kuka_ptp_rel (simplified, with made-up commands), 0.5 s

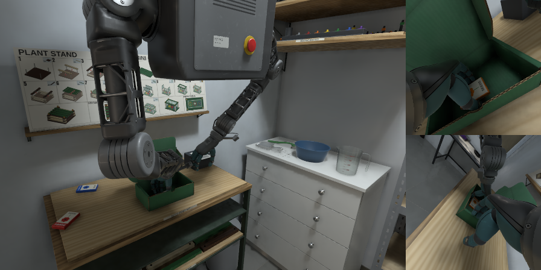R joints 54 64 -125 119 -7 -14 29, 224 -180 1011, 18 -1 -98, 7 100 0, 63, tips 15 8 124, 21 86 125, 4 86 125, -13 85 122. L joints -19 7 -45 88 -43 -47 63, 270 5 911, 0 0 -100, -100 7 0, 58, tips 15 -10 124, 21 -83 125, 4 -84 125, -13 -83 122. Torso joints 697. Base. Camera -505 443 1446, 73 -62 -29, -64 -77 2

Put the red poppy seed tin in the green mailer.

R: PTP_REL {A1 -0.01, A2 0.02, A3 -0.01, A4 0.07, A5 -0.01, A6 -0.05, A7 0.00}
R: GRIP(62.8)
L: PTP_REL {A1 -4.81, A2 7.74, A3 0.92, A4 17.11, A5 4.53, A6 -9.30, A7 -1.43}
L: GRIP(71.7)
L: SET_thumb({thumb_x 0.0, thumb_y 6.6, thumb_z 0.0})
L: SET_index({index_x 0.0, index_y -6.8, index_z 0.0})
L: SET_middle({middle_x 0.0, middle_y -5.7, middle_z -0.1})
L: SET_ring({ring_x -0.1, ring_y -6.4, ring_z 0.0})
